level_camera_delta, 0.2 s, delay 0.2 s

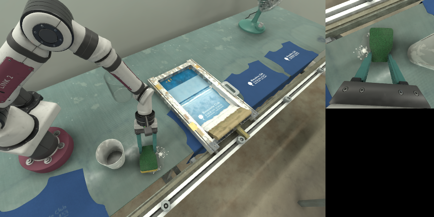R -32 599 201, 5 89 -46, -99 0 -11, 44. Camera 619, 4 83 56, 100 -5 0

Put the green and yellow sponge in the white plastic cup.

R496501481501500500498
